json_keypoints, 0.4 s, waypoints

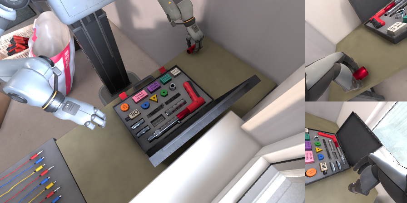R 481 -262 235, 0 0 -100, 84 54 0, 40, tips 17 18 124, 26 75 125, 6 75 124, -13 40 66. L 345 408 23, 0 0 -100, -100 -6 0, 28, tips 17 -25 124, 26 -69 125, 6 -69 125, -13 -40 67. Base. Camera 793 -200 758, -39 24 -89, 63 77 -7
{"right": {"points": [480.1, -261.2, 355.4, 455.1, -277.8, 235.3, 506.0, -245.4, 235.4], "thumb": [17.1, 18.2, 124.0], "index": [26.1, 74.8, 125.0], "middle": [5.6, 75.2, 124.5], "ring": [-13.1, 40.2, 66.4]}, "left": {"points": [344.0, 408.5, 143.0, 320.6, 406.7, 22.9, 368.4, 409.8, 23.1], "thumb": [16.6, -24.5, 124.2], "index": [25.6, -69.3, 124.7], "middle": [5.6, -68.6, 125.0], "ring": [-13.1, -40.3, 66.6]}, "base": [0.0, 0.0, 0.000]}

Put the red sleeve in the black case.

{"right": {"points": [480.6, -261.2, 354.6, 455.6, -277.9, 234.5, 506.5, -245.5, 234.6], "thumb": [17.2, 18.0, 124.0], "index": [26.2, 74.8, 125.0], "middle": [5.6, 75.2, 124.4], "ring": [-13.2, 40.2, 66.5]}, "left": {"points": [343.8, 408.6, 142.3, 328.9, 407.1, 22.2, 359.6, 409.5, 22.3], "thumb": [17.7, -39.9, 119.8], "index": [24.6, -62.9, 122.7], "middle": [5.6, -62.0, 121.6], "ring": [-13.1, -40.4, 62.4]}, "base": [-0.1, 0.0, 0.000]}
